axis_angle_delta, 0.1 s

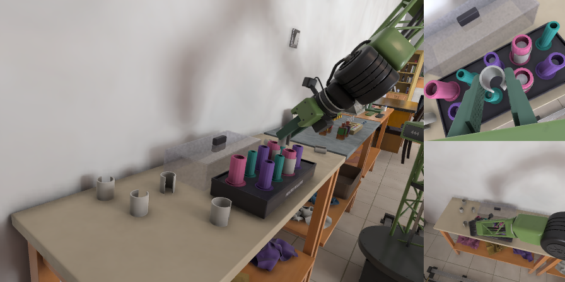R 1047 153 153, 22 -65 -73, -95 -32 0, 29. Base. Camera 1486 743 332, -36 -89 -29, -93 34 11

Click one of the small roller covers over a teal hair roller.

position: 1.4 1.6 -0.8; rotation: -0.97 -0.24 -0.05 2.0; gripper: 2.0
base: 0.0 0.0 0.0
